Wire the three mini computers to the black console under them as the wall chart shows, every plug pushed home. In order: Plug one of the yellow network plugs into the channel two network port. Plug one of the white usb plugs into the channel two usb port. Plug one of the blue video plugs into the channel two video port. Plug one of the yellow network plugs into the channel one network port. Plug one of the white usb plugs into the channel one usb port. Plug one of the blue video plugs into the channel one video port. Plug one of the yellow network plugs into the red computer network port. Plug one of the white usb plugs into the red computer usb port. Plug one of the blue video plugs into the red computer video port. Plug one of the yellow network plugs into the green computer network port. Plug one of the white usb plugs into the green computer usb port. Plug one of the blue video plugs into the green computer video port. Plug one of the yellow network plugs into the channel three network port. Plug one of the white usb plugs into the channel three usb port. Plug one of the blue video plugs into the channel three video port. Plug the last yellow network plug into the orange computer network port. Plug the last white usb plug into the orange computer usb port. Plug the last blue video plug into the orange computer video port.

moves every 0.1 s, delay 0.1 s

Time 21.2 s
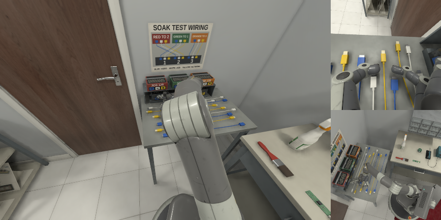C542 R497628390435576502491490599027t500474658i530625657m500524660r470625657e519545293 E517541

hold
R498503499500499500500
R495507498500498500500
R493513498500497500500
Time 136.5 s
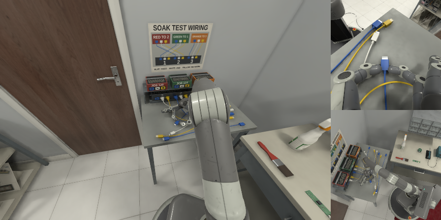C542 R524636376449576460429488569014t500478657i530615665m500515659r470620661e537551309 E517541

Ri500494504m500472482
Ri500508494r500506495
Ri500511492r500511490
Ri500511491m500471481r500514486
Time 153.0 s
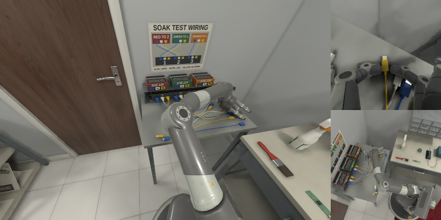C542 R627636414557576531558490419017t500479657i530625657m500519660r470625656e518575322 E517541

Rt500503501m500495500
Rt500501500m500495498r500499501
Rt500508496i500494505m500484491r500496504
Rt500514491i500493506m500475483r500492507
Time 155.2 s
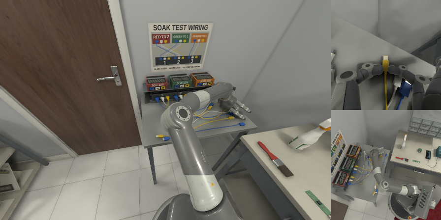C542 R626636414557576531558490419010t500482657i530626655m500515659r470626656e517575322 E517541

R492481493500496500500
R485474488500494501500
R479472485500492501500
R473473482500491500500
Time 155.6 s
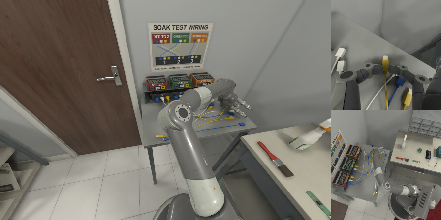C542 R621627411554576535564490424010t500482657i530626655m500515659r470626656e515569316 E517541

R469475481500490500500
R467477481500490501500
R467479481500491501500
R464481482500491501500e477494472
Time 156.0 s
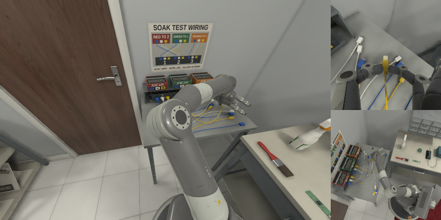C542 R606617403548576544575490434010t500482657i530626655m500515659r470626656e509555300 E517541

R462482483500490501500
R462483484500490501500
R462484485500491501500
R459485488500491500500
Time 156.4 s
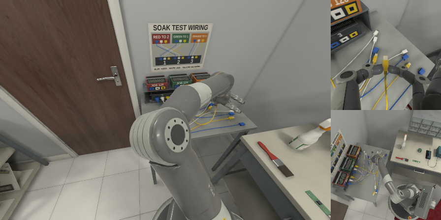C542 R589609396540576551584492446010t500482657i530626655m500515659r470626656e504547282 E517541

R458486490500490500500
R457488492500490501500
R457489495500490501500
R456491498500490500500
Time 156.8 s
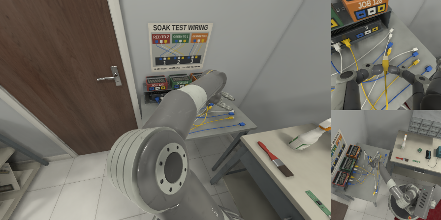C542 R570604393532576556591492459010t500482657i530626655m500515659r470626656e500543267 E517541

R456492501500490500500
R456494503500490501500
R457495506500490501500
R457497508500490501500
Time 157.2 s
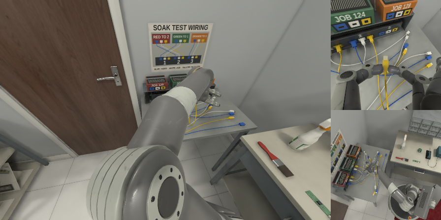C542 R550601395523577560596492474010t500482657i530626655m500515659r470626656e498543259 E517541

R457498510500490501500
R458499511500490501500
R459499513500490501500
R460500515501490501500
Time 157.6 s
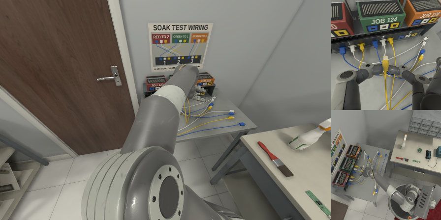C542 R531601401513577562599493489010t500482657i530626655m500515659r470626656e498543258 E517541

R461502517501490501500
R464502517501490501500
R468502517501491501500
R474502516501492501500
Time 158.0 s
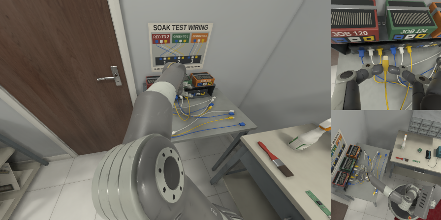C542 R511602410502577564600493505010t500482657i530626655m500515659r470626656e499543264 E517541

R479503515500493501500
R486503513501495501500
R491502509501496500500
R494501505
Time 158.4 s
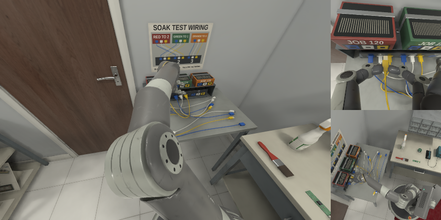C542 R504604417497577563599494513010t500482657i530626655m500515659r470626656e499545269 E517541

R498500502501499501500
hold
hold
hold
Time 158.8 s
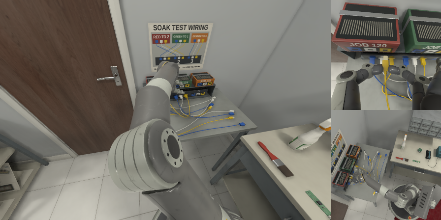C542 R503604418495577563599494514010t500482657i530626655m500515659r470626656e499545271 E517541

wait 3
R500497497
hold
hold
R501498498
hold
hold
R500498499
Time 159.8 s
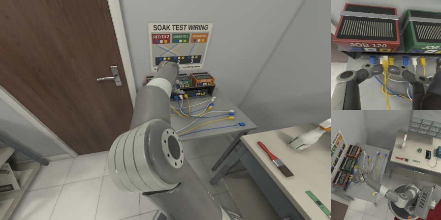C542 R503604418495577563599494514010t500482657i530626655m500515659r470626656e500545271 E517541

R500498501
R499499504
R499499506
R499499507
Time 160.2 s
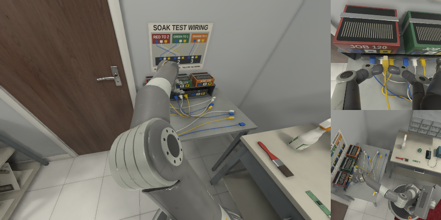C542 R502604420495577564599494514010t500482657i530626655m500515659r470626656e499546272 E517541

R499499506
R500499504
R499498502
R500498501
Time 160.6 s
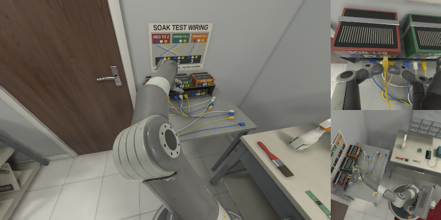C542 R502604423495577563599494514010t500482657i530626655m500515659r470626656e499547276 E517541

R500499501
hold
hold
hold
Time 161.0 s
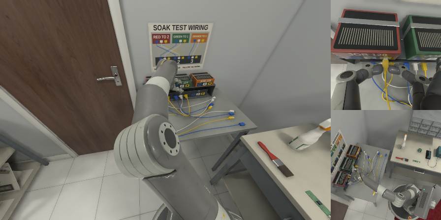C542 R502604424495577563599494514010t500482657i530626655m500515659r470626656e499548277 E517541

R500499500
R500499502
R500499504
R499500506
R499500506
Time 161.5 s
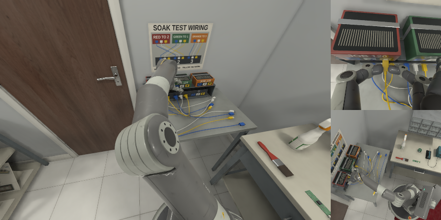C542 R501604426495577563599495514010t500482657i530626655m500515659r470626656e499549279 E517541

R500500505
Ri500497503
Ri500494506
R500500503500500499500
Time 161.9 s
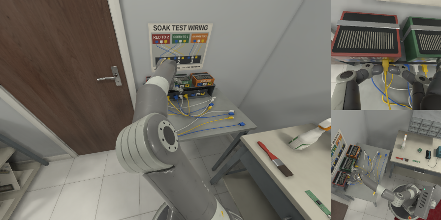C542 R501604426495577564599495514010t500482657i530626655m500515659r470626656e499549280 E517541

hold
Ri500496504
Rt500514492i500498502m500478487
R500500503t500505498i500499501m500492497
R500500502t500499500i500502498m500500501
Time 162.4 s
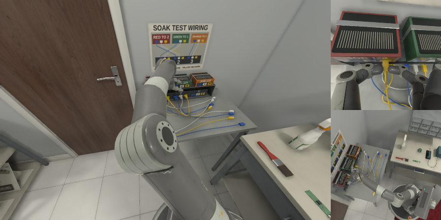C542 R501604426496577564599494513010t500482657i530625657m500515659r470626656e498549280 E517541

R500499501t500498500m500502500
R501499499t500496500m500503500
R501498498t500496500m500503500
R501498498t500496500
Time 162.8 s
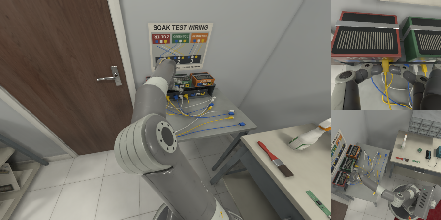C542 R501604426497577564599494513016t500479657i530626656m500518660r470626656e498549279 E517541

R501498498t500498500
Ri500502498
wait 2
R501496497
R501493496t500501500
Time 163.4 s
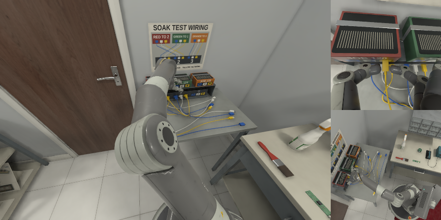C542 R501604426496577563599494513020t500476657i530627655m500520660r470626656e498549279 E517541

R504489493501500500500
R508486491500502500500i500498501m500501500
R517485488500504500500t500500501r500499501
R526488488500507499500i500500499m500501500
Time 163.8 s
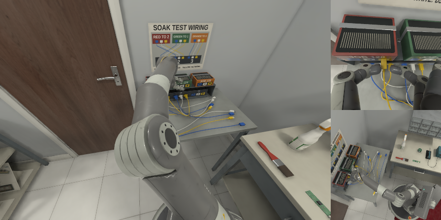C542 R503600424497577563599494512019t500477657i530626656m500520660r470626656e499547277 E517541

R536493490501509499500i500504496
R542499494501510499500i500505496
R546504497500511499500e489518523
R547507500500512499500e488521527
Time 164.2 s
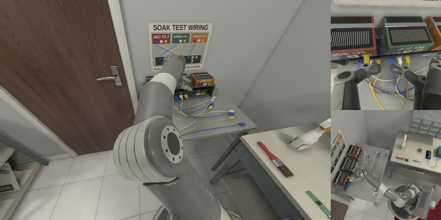C542 R518597421506577564600493499021t500477658i530622660m500521660r470625657e500546274 E517541

R546509502500512499500i500501499e491521530
R547509503501511499500e493521531
R547510503501511499500e494523533
R546511504500511499500e494525535
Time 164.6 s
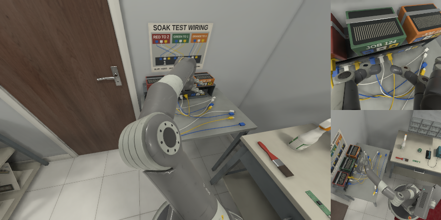C542 R542602422519577561598492480021t500477658i530625657m500521660r470625657e500550283 E517541

R545512504500511499500
R545513504501511499500
R544513505501511499500
R545514506500511499500
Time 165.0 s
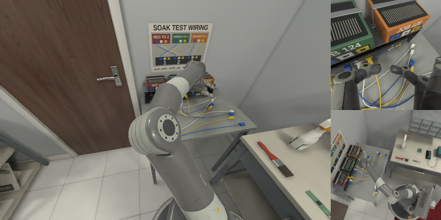C542 R560607424528577558593491465021t500477658i530625657m500521660r470625657e501554291 E517541

R544515506500511499500
R543517505501511499500
R540518505501511499500
R538519505500511499500
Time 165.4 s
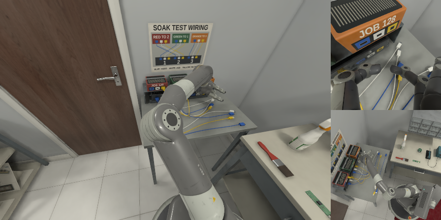C542 R579614427539577551586490450021t500477658i530625657m500521660r470625657e505561303 E517541

R533520504500509499500
R526520502501507499500
R517516500501506500500
R511513500500504500500
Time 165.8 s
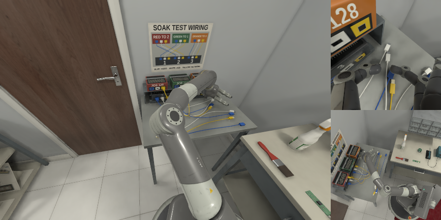C542 R595624430547576545577490437021t500477658i530625657m500521660r470625657e509571315 E517541

R506509500500502499500
R503504499
R502501498501501500500
hold
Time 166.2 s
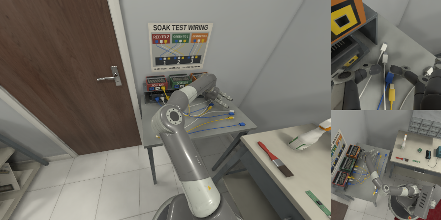C542 R597627430549576543575489435021t500477658i530625657m500521660r470625657e509573316 E517541

hold
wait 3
R501501499
hold
hold
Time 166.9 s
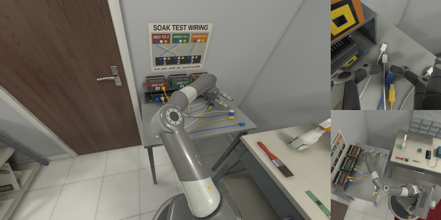C542 R597628430549576543574489434021t500477658i530625657m500521660r470625657e509573316 E517541

hold
R503502501t500497500m500504500
R506505504
R511509508m500503500
R513512509500499500500
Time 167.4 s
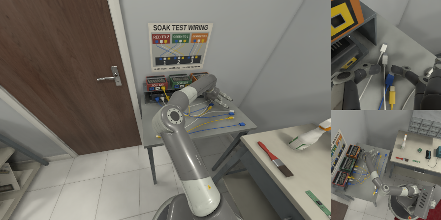C542 R598629431549576543574489434025t500475658i530625657m500523660r470625657e510574318 E517541

R510513506
R505511503
R502509500
R501509499
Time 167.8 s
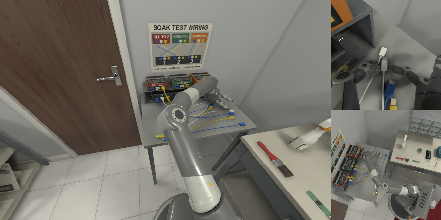C542 R602634435549576543575489434027t500474658i530625657m500524660r470625657e514577321 E517541

R500506498
R500506498
R501506498t500499501
hold
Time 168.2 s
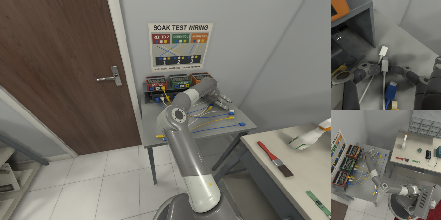C542 R602636435549576544575490434026t500475657i530625657m500524660r470625657e514578322 E517541

Rt500498502
hold
Rt500498502
R500502498
R500499498t500498502
R501496498t500498502e497516507
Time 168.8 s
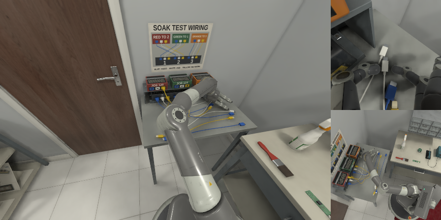C542 R602636435548576543575490434027t500474657i530625657m500524660r470625657e514578322 E517541

R501494498t500498502
R501495500500500500500t500499501
R502497501500501500500t500501499
R502500503
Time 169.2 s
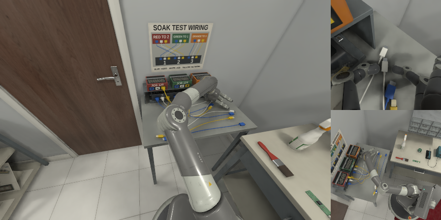C542 R602634436549576543574489434029t500473659i530625657m500524660r470625657e514578322 E517541

R501501504500501500500
R499500504
R496499505
R495499506
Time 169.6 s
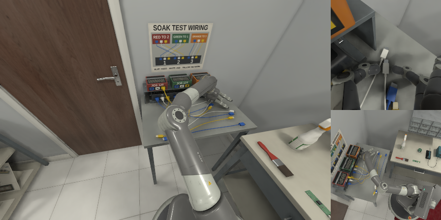C542 R602634437549576543574489434026t500475658i530625657m500524660r470625657e514580323 E517541

R495499505t500498500
R495500503
R495500501t500496500
R495499500
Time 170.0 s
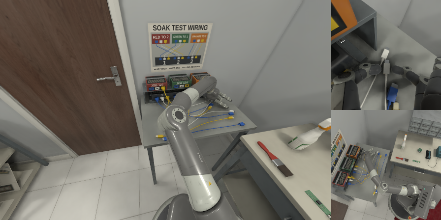C542 R602634437548576544575490435025t500476657i530625657m500524660r470625657e514579323 E517541

R496499499t500495501
R497501499t500495501
R498502500t500495501
R499505500
